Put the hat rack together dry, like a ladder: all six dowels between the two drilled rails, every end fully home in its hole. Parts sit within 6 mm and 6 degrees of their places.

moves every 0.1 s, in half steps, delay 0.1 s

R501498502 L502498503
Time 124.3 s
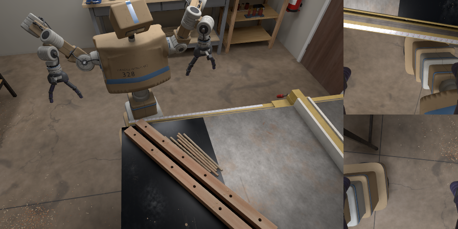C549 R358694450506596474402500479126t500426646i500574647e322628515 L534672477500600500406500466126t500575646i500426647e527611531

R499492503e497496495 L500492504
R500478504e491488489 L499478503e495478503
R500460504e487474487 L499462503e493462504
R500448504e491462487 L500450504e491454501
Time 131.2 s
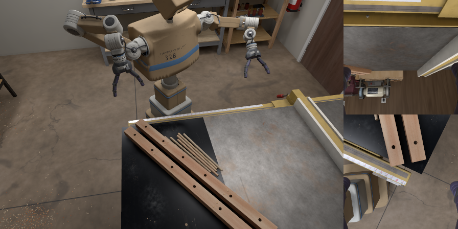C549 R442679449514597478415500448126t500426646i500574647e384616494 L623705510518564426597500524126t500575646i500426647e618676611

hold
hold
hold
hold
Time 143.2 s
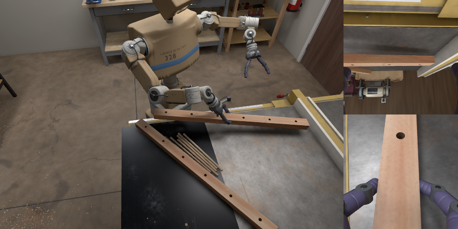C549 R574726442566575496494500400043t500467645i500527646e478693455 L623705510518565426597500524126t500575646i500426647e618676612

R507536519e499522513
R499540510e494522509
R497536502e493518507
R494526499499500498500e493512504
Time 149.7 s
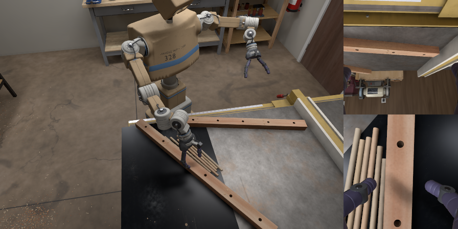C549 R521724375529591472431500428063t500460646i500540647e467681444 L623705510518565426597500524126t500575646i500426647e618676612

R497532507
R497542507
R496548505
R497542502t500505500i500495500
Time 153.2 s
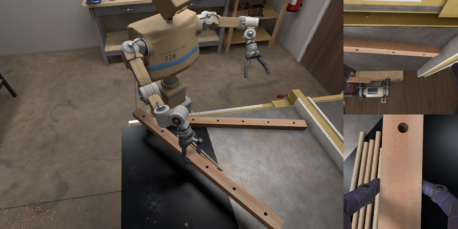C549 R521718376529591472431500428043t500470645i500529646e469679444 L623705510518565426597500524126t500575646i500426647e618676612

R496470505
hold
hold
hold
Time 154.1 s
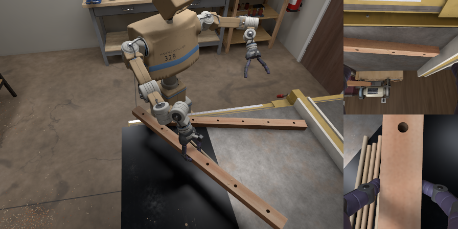C549 R521713376529591472431500428043t500470645i500529646e469676443 L623705510518565426597500524126t500575646i500426647e618676612

hold
hold
B501500503
B505501513
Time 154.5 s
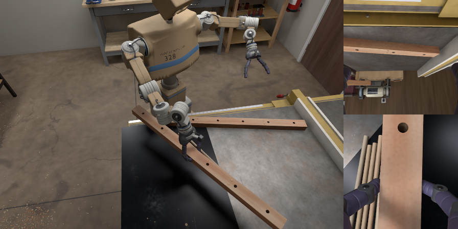C549 R521713376529592472431500428043t500470645i500529646e469676443 L623705510518565426597500524126t500575646i500426647e618676612

B510501528
B515502542
B519502554
B523503564
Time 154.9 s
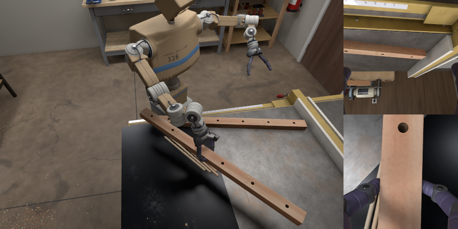C549 R541713377532591475438500422043t500470645i500529646e480676439 L630705519525565428595500533126t500575646i500426647e616676619

B526503571
B528504576
B527504576
B526504572
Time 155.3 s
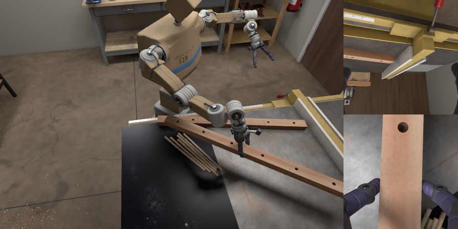C549 R586713384536592482455500410043t500470645i500529646e512676433 L643705542539565435586500552126t500575646i500426647e609676636

B525504569
R493492504499500498500 B521503559
B517502548
B512501534
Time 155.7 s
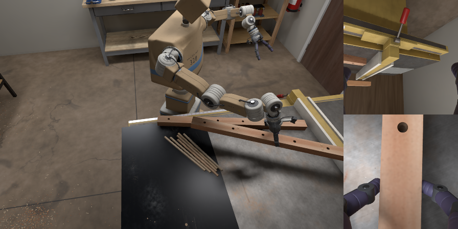C549 R624713399539591489473500404043t500470645i500529646e543677433 L651705565551565443575500567126t500575646i500426647e599676652

R491490501 B507501520
hold
hold
hold
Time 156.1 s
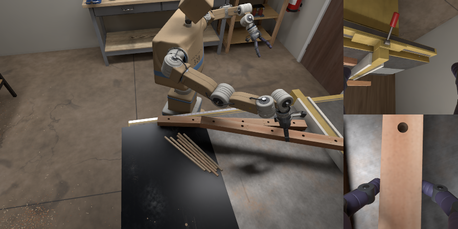C549 R633713404540591491478500402043t500470645i500529646e554677434 L652705571554564446571500570126t500575646i500426647e594676656

hold
hold
hold
hold
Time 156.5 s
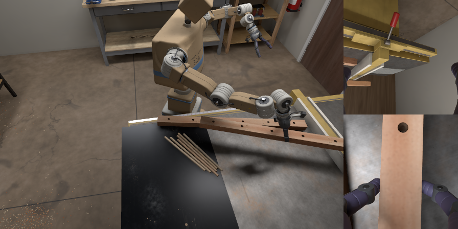C549 R633713404540591491478500402043t500470645i500529646e554677434 L652705571554565446571500570126t500575646i500426647e595676656

R487490494500498500500
R480490484500494500500
R472490468500486500500
R463490457500480500500
R449490443499474498500
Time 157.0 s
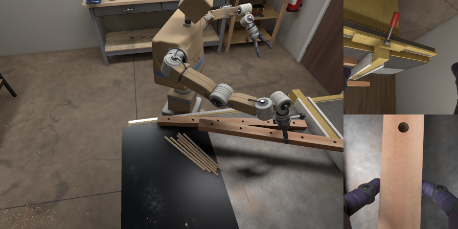C549 R630713400540591493483500402043t500470645i500529646e552675432 L652705571554565446571500570126t500575646i500426647e595676656

R436492434499470498500
R424496430500468500500
R421502439500466500500
R413510446500468500500
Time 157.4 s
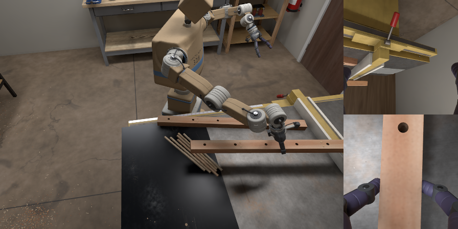C549 R619713386541591501503500400043t500470645i500529646e544669422 L651705571554565446571500570126t500575646i500426647e595676656

R409516451500468500500
R411524462500472500500e454510470
R415528467498476501500e462524477
R429534474498482501500e470530486
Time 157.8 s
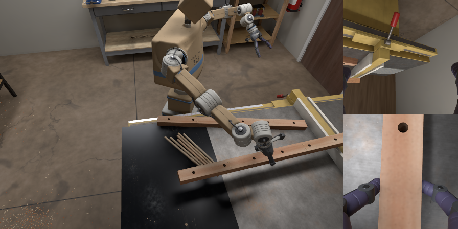C549 R601718375540591511526500403043t500470645i500529646e533668413 L651705571554565446571500570126t500575646i500426647e595676656

R443540482500488500500e474524488
R460546490500492500500
R473548496
R487542501498498501500
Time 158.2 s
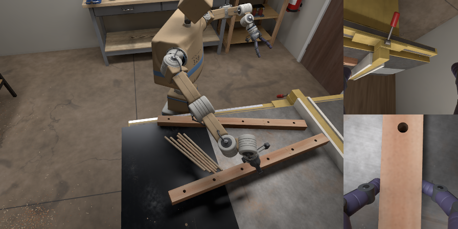C549 R589728370539591515536500407043t500470645i500529646e527674410 L651705571554565446571500570126t500575646i500426647e595676656

R492536503
R498526504
R498516504
R498504504
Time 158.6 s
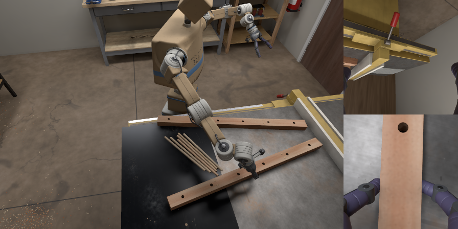C549 R588737370538591515537500407043t500470645i500529646e526678410 L651705571554565446571500570126t500575646i500426647e595676656

R496498505
R496494505
hold
hold
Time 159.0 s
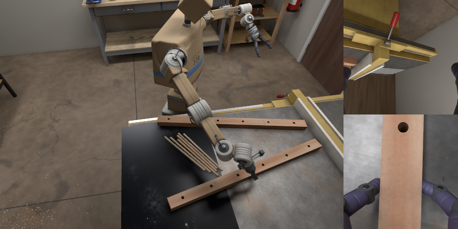C549 R588740370538591515537500407043t500470645i500530646e526679411 L651705571554565446571500570126t500575646i500426647e595676656

hold
Rt500526490i500462484
R499488506t500509498i500486497
Rt500499500i500501500
R498488504t500497500i500503500
R496484505t500495500i500504500
R496482505t500491500i500510500
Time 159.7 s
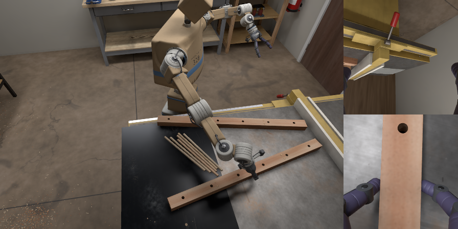C549 R588739370538591515537499407048t500467646i500532647e527678411 L651705571554565446571500570126t500575646i500426647e595676656

R496470505
R496456505i500506500
R496446505i500502500
R496446505
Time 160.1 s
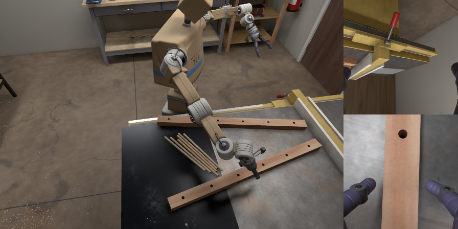C549 R588733370538591514537499407065t500459646i500540647e527676410 L651705571554565446571500570126t500575646i500426647e595676656

R498458504
R498472504
hold
R498494504
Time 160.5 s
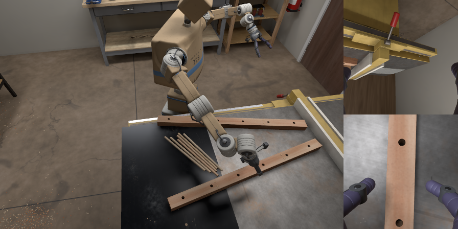C549 R588725370538591514537499407066t500459646i500541647e527672409 L651705571554565446571500570126t500575646i500426647e595676656

R498496504
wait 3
R498496504
R499496506
hold
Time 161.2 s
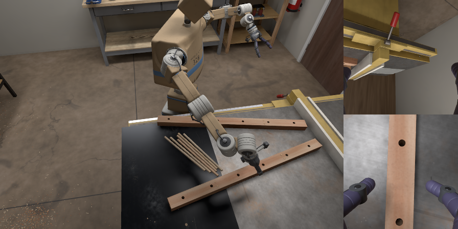C549 R588724370538591515537500407066t500459646i500541647e527671409 L651705571554565446571500570126t500575646i500426647e595676656

hold
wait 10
R498490508501504502500
R500482514503510505500
R501472523505520508500
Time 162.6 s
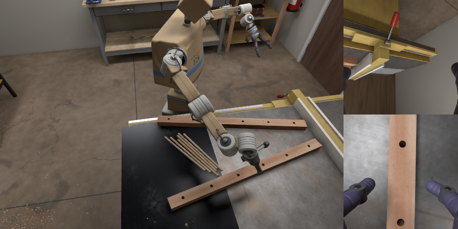C549 R589724371537592514535500406066t500459646i500541647e527671409 L651705571554565446571500570126t500575646i500426647e595676656

R502464532506528510500
R506458539508532512500
R510456541508532512500
R508468535504524509500
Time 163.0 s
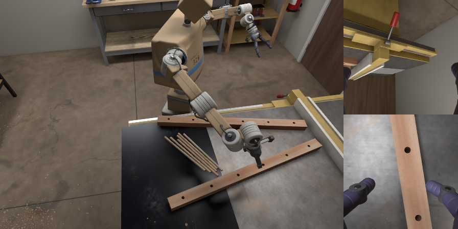C549 R590717377533594511515507401066t500459646i500541647e530668411 L651705571554565446571500570126t500575646i500426647e595676656

R507478526502516506500
R506484520502512503500
R507484519502510503500e506480506
R514482522499506503500e506452501
